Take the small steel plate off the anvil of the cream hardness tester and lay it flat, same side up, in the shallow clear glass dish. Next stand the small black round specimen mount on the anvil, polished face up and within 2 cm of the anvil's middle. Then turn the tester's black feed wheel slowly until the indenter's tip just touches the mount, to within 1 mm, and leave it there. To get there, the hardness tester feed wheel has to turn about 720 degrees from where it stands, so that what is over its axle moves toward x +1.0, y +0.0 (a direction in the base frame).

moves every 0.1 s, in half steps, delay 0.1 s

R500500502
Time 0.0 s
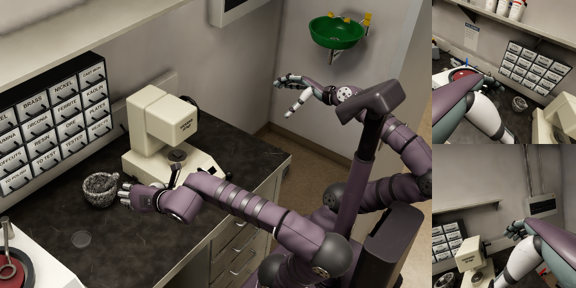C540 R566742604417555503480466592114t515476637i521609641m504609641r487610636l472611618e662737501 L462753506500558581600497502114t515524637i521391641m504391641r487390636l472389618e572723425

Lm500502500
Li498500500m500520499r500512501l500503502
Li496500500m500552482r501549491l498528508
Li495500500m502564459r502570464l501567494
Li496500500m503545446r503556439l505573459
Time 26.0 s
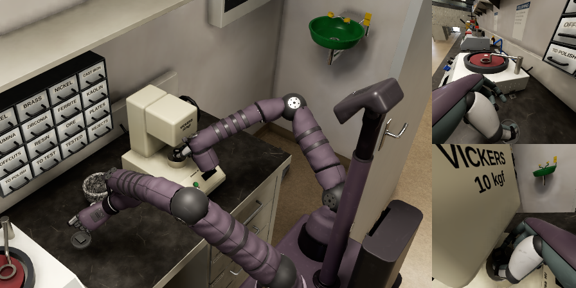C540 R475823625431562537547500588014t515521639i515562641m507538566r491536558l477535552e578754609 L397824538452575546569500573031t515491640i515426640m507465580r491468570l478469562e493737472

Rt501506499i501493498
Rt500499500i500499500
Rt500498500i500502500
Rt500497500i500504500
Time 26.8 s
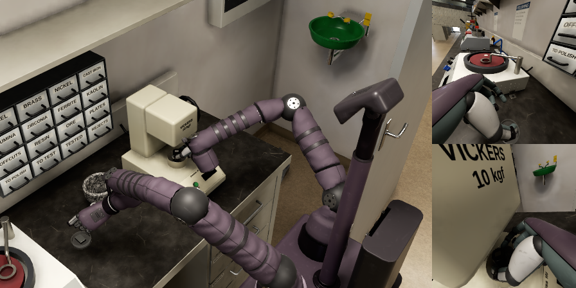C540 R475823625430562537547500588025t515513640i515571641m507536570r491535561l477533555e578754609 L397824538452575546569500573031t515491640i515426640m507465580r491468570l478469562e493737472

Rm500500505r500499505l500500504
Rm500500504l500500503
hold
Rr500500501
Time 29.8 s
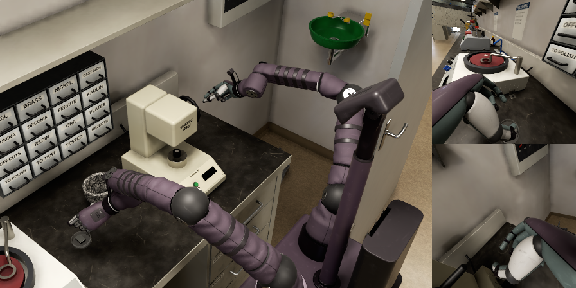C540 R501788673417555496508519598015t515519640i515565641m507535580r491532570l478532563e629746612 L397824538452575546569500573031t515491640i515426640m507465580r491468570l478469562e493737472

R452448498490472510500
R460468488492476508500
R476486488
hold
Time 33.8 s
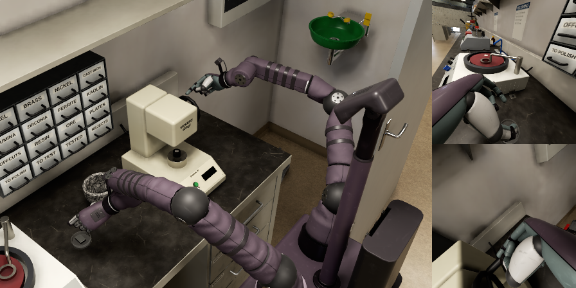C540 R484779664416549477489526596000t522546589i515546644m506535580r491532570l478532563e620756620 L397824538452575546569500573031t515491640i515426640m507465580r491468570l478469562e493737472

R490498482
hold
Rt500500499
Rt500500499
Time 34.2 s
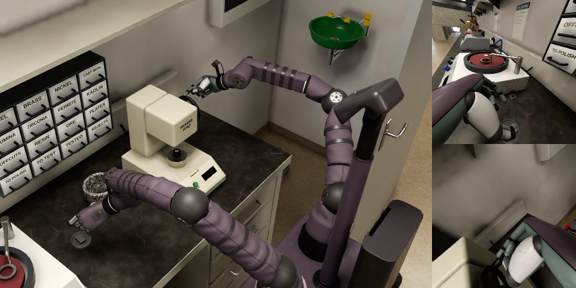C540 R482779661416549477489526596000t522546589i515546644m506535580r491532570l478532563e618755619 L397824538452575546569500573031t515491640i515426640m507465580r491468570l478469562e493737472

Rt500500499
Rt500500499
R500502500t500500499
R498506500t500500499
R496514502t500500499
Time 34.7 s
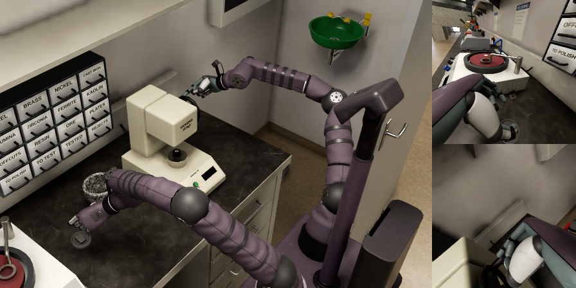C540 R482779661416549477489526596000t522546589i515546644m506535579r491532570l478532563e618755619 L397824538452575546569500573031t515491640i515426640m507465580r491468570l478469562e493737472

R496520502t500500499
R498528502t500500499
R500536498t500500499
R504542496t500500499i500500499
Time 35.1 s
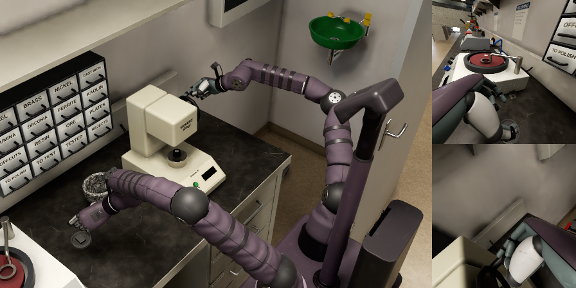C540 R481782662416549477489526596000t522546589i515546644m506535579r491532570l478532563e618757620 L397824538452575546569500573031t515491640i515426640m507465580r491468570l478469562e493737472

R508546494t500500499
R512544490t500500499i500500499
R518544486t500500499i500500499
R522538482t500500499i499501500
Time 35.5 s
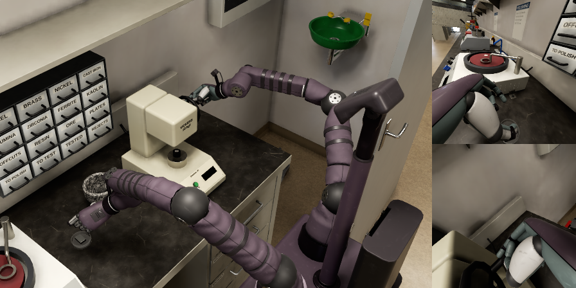C540 R482790661416549477489526596000t522546589i516545642m506535580r491532570l478532563e619758621 L397824538452575546569500573031t515491640i515426640m507465580r491468570l478469562e493737472

R528534478t500500499i499500500
R532528476t500500499
R534524474t500500499
R536518472t500500499i500500499
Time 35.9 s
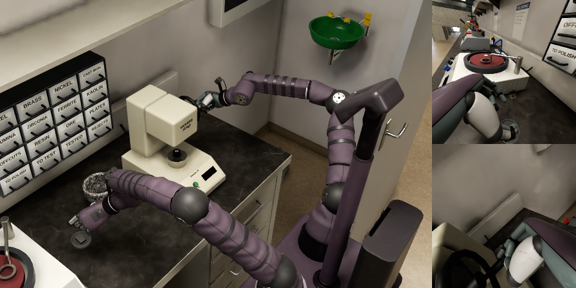C540 R485796659416549477489526596000t522546589i515544642m506535580r491532570l478532563e623756620 L397824538452575546569500573031t515491640i515426640m507465580r491468570l478469562e493737472

R538512470t500500499i500499499
R540504468t500500499
R540496468t500499500
R540488468t500499500
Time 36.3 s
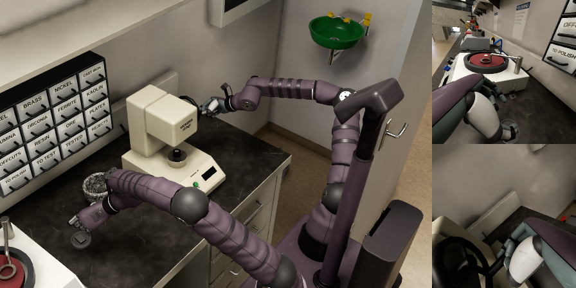C540 R492799653416549477489526596000t522546589i515544641m506535580r491532570l478532563e628752616 L397824538452575546569500573031t515491640i515426640m507465580r491468570l478469562e493737472

R538482470t500500499i500498499
R536476472t500500499
R532470474
R530464476i501497499
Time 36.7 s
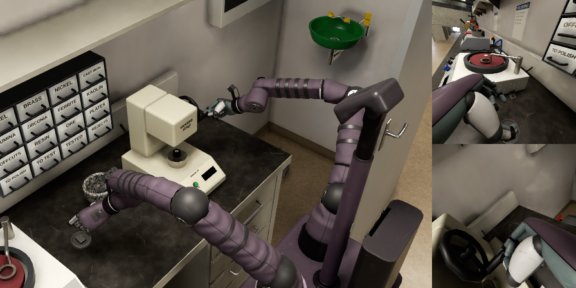C540 R498797649416549477489526596000t522546589i515544641m506535580r491532570l478532563e634747612 L397824538452575546569500573031t515491640i515426640m507465580r491468570l478469562e493737472

R526458480
R520454484i501496499
R514450488
R508448492
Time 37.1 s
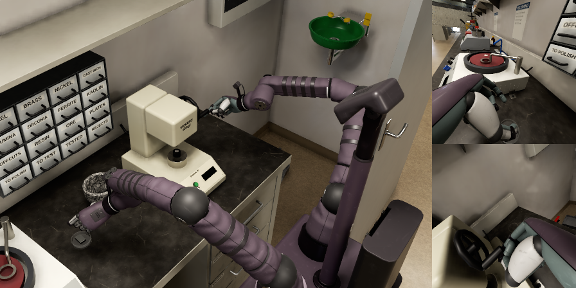C540 R502791645416549477489526596000t522546589i516544641m506535580r491532570l478532563e639744608 L397824538452575546569500573031t515491640i515426640m507465580r491468570l478469562e493737472

R504448494i500495498
R498448500
R492450504
R486452508
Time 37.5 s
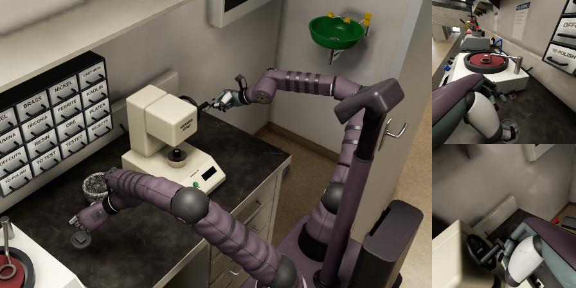C540 R503782645416549477489526596000t522546589i516541640m506535579r491532570l478532563e640743606 L397824538452575546569500573031t515491640i515426640m507465580r491468570l478469562e493737472

R480458512i500499499
R476462516i500500499
R472466520i500501500
R470472522i499502501
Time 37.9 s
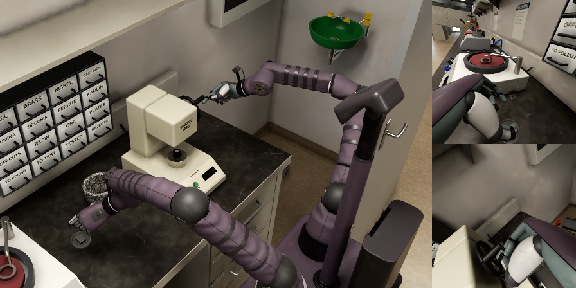C540 R501776646416549477489526596000t522546589i516539639m506535579r491532570l478532563e638744608 L397824538452575546569500573031t515491640i515426640m507465580r491468570l478469562e493737473

R466476524
R464484526i499503501
R462492528i499503502
R464500528i499504502
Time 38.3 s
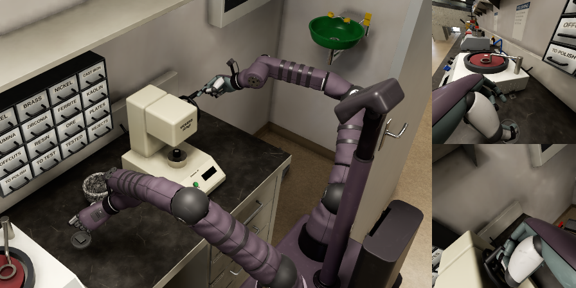C540 R495771651416549477489526596000t522546589i516540639m506535579r491532570l478532563e631747612 L397824538452575546569500573031t515491640i515426640m507465580r491468570l478469562e493737473

R464506528
R466514526
R466520526i499504502
R470524522
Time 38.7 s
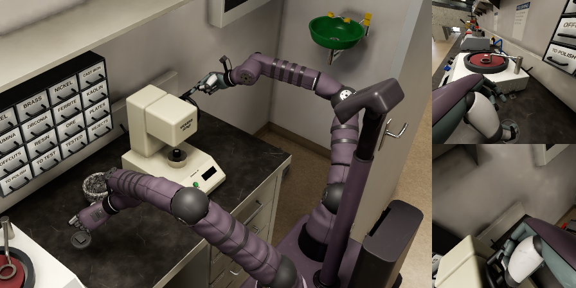C540 R488772656416549477488526596000t522546589i516541640m506535580r491532570l478532563e624750616 L397824538452575546569500573031t515491640i515426640m507465580r491468570l478469562e493737473

R476526518
R482526514i499503501
R486524510
R490518506
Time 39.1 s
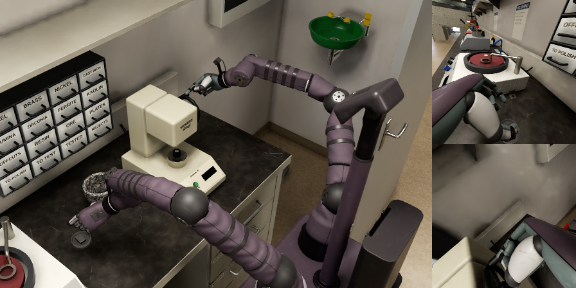C540 R483776660416549477489526596000t522546589i515543641m506535580r491532570l478532563e620754619 L397824538452575546569500573031t515491640i515426640m507465580r491468570l478469562e493737472

Ri499503500
Ri499502500
hold
hold
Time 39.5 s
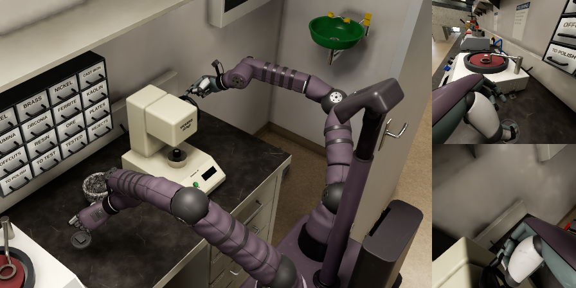C540 R482779661416549477489526596000t522546589i515544641m506535580r491532570l478532563e618756620 L397824538452575546569500573031t515491640i515426640m507465580r491468570l478469562e493737472

R500504498
R498510500i500501500
R496518502
R496524502i499500500
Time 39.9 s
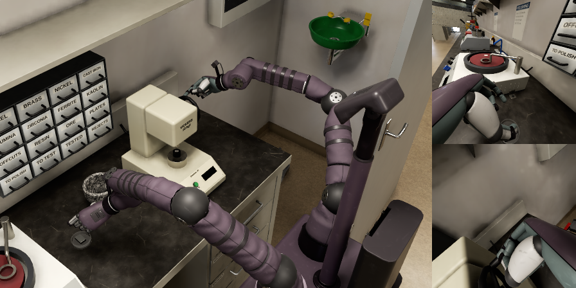C540 R482780661416549477489526596000t522546589i515543641m506535580r491532570l478532563e618756620 L397824538452575546569500573031t515491640i515426640m507465580r491468570l478469562e493737472

R498530502
R500538498i499501501
R504544496
R508546492
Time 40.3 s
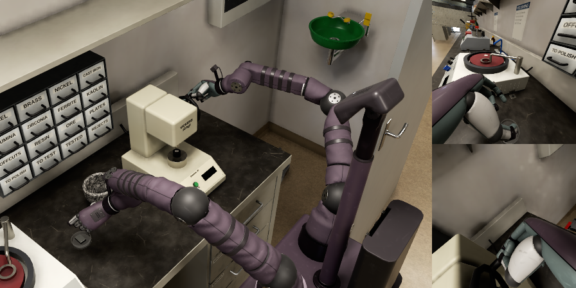C540 R481785662416549477489526596000t522546589i516542640m506535580r491532570l478532563e618757621 L397824538452575546569500573031t515491640i515426640m507465580r491468570l478469562e493737472

R514544488
R520540486
R524536482
R528532478
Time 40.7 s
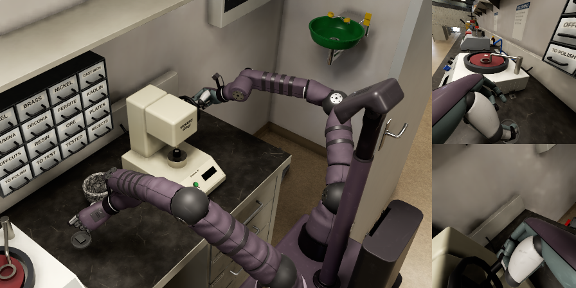C540 R483792660416549477489526596000t522546589i515543641m506535579r491532570l478532563e620758621 L397824538452575546569500573031t515491640i515426640m507465580r491468570l478469562e493737472

R532528476
R536522472
R538516472
R538508470
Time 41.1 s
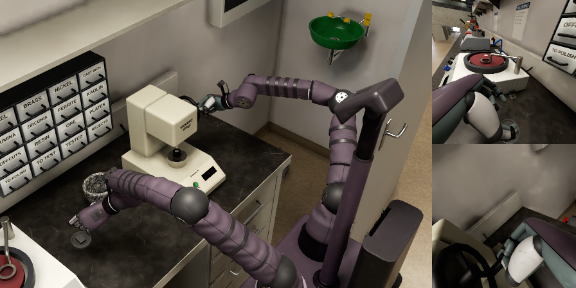C540 R487798657416549477489526596000t522546589i515543641m506535579r491532570l478532563e625755619 L397824538452575546569500573031t515491640i515426640m507465580r491468570l478469562e493737472

R538500468
R540494468i500499499
R540488470i500498499
R538482470
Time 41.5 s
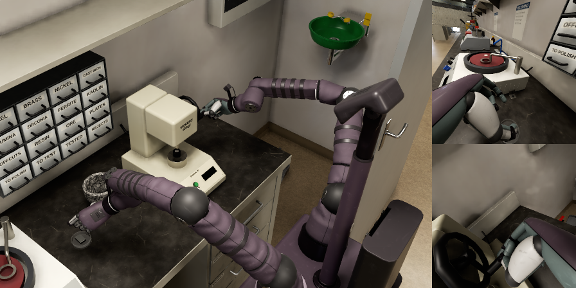C540 R494799652416549477489526596000t522546589i515545642m506535580r491532570l478532563e630750615 L397824538452575546569500573031t515491640i515426640m507465580r491468570l478469562e493737472

R534474474i500497499
R530468474
R528464478i501496498
R524458480e524484480
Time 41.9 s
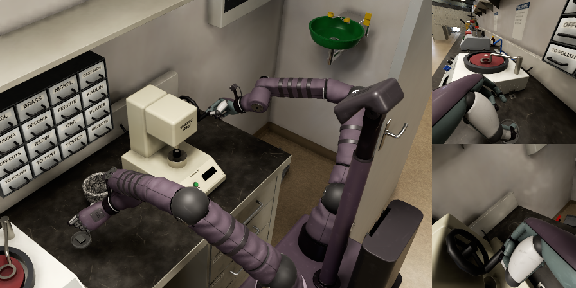C540 R499795647416549477489526596000t522546589i515545641m506535580r491532570l478532563e636746610 L397824538452575546569500573031t515491640i515426640m507465580r491468570l478469562e493737472

R520456484i501496498e520488484
R514452488e516490488
R508450492e510496492
R502448496i500497499e506498496
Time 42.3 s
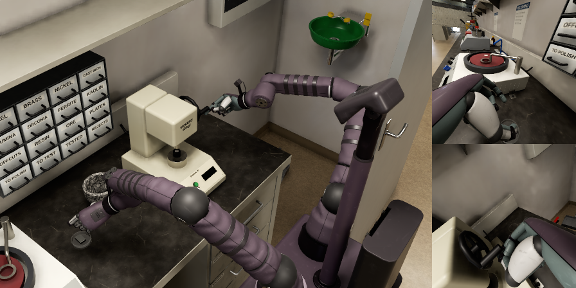C540 R503789645416549477489526596000t522546589i516543640m506535580r491532570l478532563e639743607 L397824538452575546569500573031t515491640i515426640m507465580r491468570l478469562e493737472

R498450500i500497499e498502500
R492450504e492502506
R486452508e486504510
R480456512i500499500e480506512
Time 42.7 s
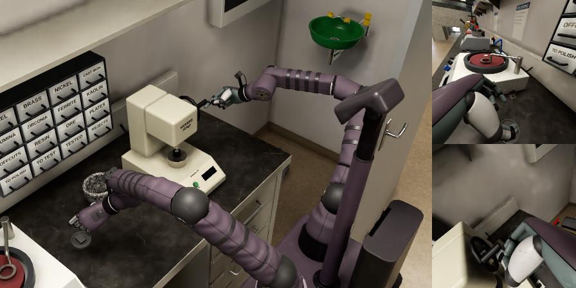C540 R503780645416549477489526596000t522546589i516541640m506535579r491532570l478532563e640743606 L397824538452575546569500573031t515491640i515426640m507465580r491468570l478469562e493737472

R476462518e474508516
R472466520i500501501e468510518
R470472522e464512520
R468478522i499502501e462514520
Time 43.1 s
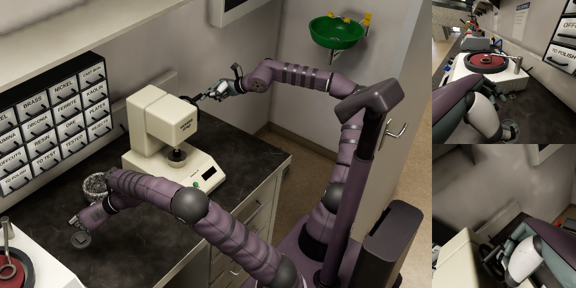C540 R498773648416549477489526596000t522546589i516540640m506535579r491532570l478532563e636744609 L397824538452575546569500573031t515491640i515426640m507465580r491468570l478469562e493737473

R466486526e458518522
R464490526e456520522
R464500528i499503501e456520522
R464504528
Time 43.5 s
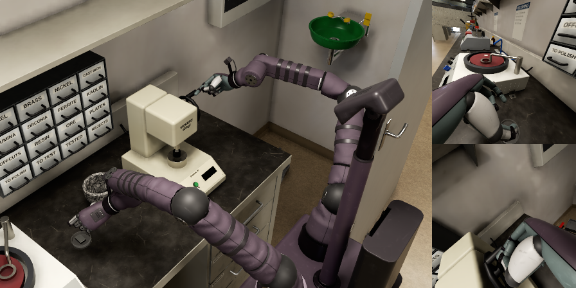C540 R493771652416549477488526596000t522546589i516540640m506535579r491532570l478532563e630747613 L397824538452575546569500573031t515491640i515426640m507465580r491468570l478469562e493737472

R466512526i499504501
R468516524
R472522520
R476524518i499504501
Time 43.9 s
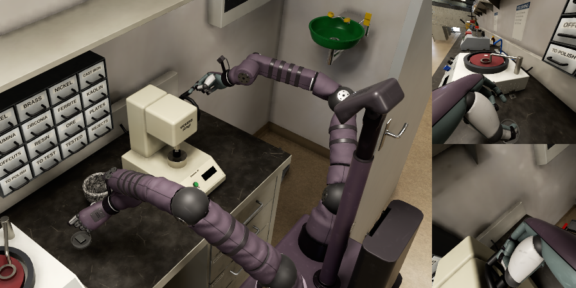C540 R487772657416549477488526596000t522546589i516541640m506535580r491532570l478532563e623750616 L397824538452575546569500573031t515491640i515426640m507465580r491468570l478469562e493737472

R480526514
R484526512
R488526508i499503502
R490524506
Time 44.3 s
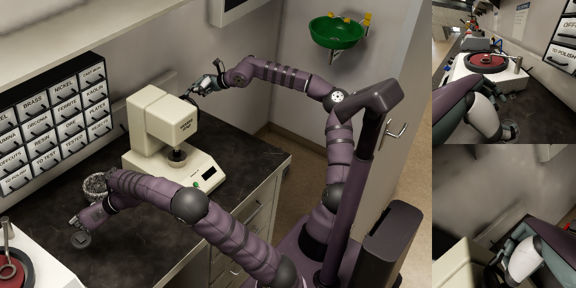C540 R483777660416549477489526596000t522546589i516542640m506535580r491532570l478532563e619754619 L397824538452575546569500573031t515491640i515426640m507465580r491468570l478469562e493737472

R494520504
R496520502
R498518502
R498516500
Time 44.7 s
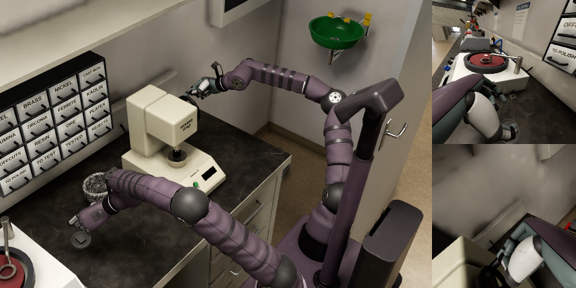C540 R481781662416549477489526596000t522546589i515544641m506535580r491532570l478532563e618756620 L397824538452575546569500573031t515491640i515426640m507465580r491468570l478469562e493737472

R498510500i499501500
R500506498
hold
hold
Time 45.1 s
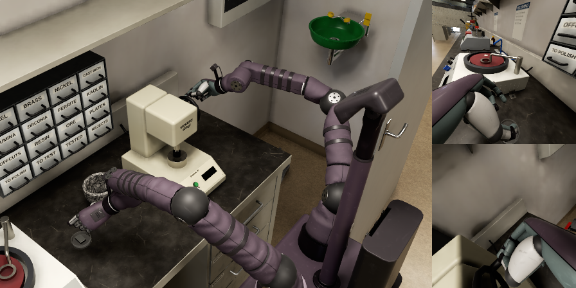C540 R481784662416549477489526596000t522546589i515544641m506535580r491532570l478532563e617757620 L397824538452575546569500573031t515491640i515426640m507465580r491468570l478469562e493737472

Ri500499499
R502498498
hold
Ri500501502
R504496500i500502503
R508490504
R516488514i500501501
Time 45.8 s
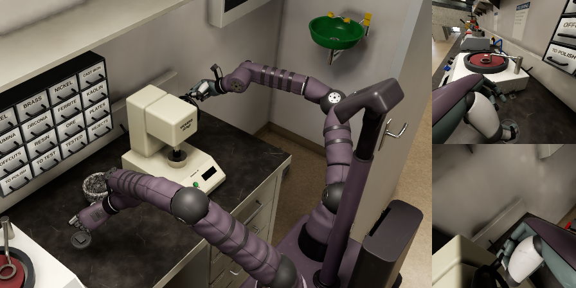C540 R481784662416549477489526596000t522546589i515545643m506535580r491532570l478532563e617757620 L397824538452575546569500573031t515491640i515426640m507465580r491468570l478469562e493737472

R524488526
R536492538
R548494542
R566496540
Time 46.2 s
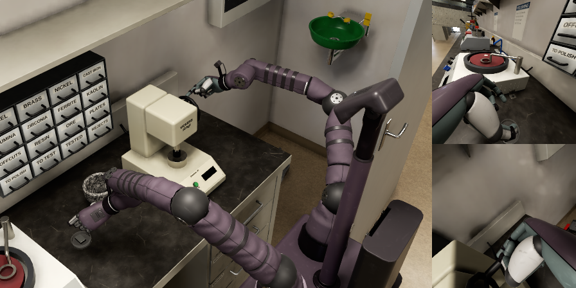C540 R484782666416549477489526596000t522546589i515545644m506535580r491532570l478532563e620758621 L397824538452575546569500573031t515491640i515426640m507465580r491468570l478469562e493737472

R586496534
R598496526
R600494520
R588496514
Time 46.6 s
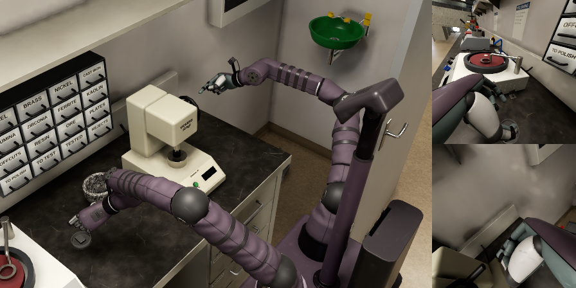C540 R500782673416549477489526596000t522546589i515545644m506535580r491532570l478532563e630760621 L397824538452575546569500573031t515491640i515426640m507465580r491468570l478469562e493737472

R570496510
R548498506
hold
hold
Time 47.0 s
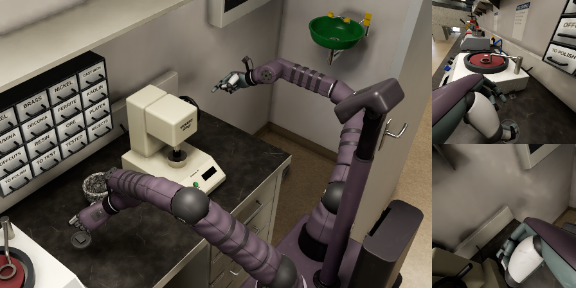C540 R511782675416549477489526596000t522546589i515545644m506535580r491532570l478532563e641761619 L397824538452575546569500573031t515491640i515426640m507465580r491468570l478469562e493737472

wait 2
Rt499500503i499503501m500500501
Rt499499518i499515504m500500507r500500505l500499501
Rt497478543i499537505m498512537r499504530l500496518
Rt494443545i503556500m497552556r497528555l495511548
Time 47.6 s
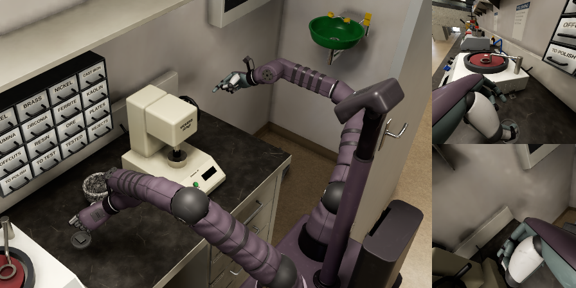C540 R512782675416549477489526596000t522546592i515548644m506535580r491532571l478532563e642762619 L397824538452575546569500573031t515491640i515426640m507465580r491468570l478469562e493737473

Rt495434524i505541497m498564545r497565554l493552557
Rt497460504i506524494r498569530l492575533
Rt499484497i504509496m501519502l499558505
Rt500495499i502503498m500513500r500518499l502529493
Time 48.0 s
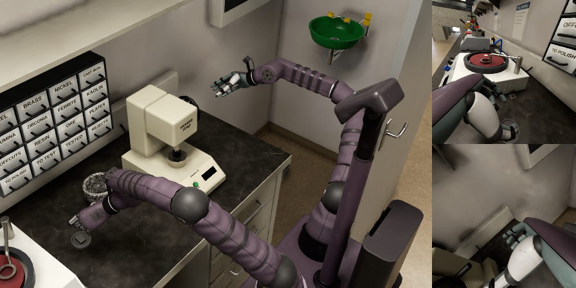C540 R512782675416549477489526596097t516485640i518604646m504591640r488579635l471565624e641762619 L397824538452575546569500573031t515491640i515426640m507465580r491468570l478469562e493737472

Rt500495499i500502498m500510500l502511495
Ri500501498
hold
Ri500500499
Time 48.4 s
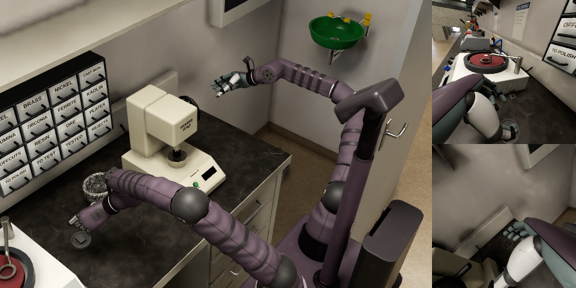C540 R512782675416549477489526596114t515476637i521610642m504609640r488609636l472610619e642762619 L397824538452575546569500573031t515491640i515426640m507465580r491468570l478469562e493737472

Ri500499499
hold
hold
hold
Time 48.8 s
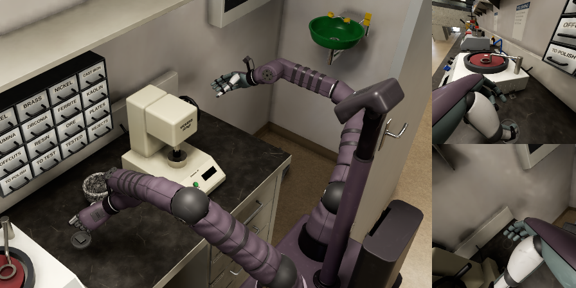C540 R512782675416549477489526596114t515476637i521609640m504609640r488610636l472611618e641762619 L397824538452575546569500573031t515491640i515426640m507465580r491468570l478469562e493737472

hold
hold
hold
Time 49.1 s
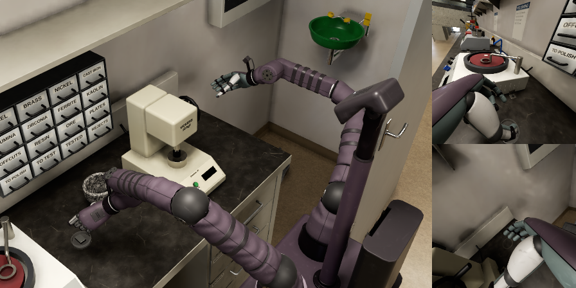C540 R512782675416549477489526596114t515476637i521609640m504609640r488610636l472611618e641762619 L397824538452575546569500573031t515491640i515426640m507465580r491468570l478469562e493737472

hold
hold
hold
hold
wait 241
done
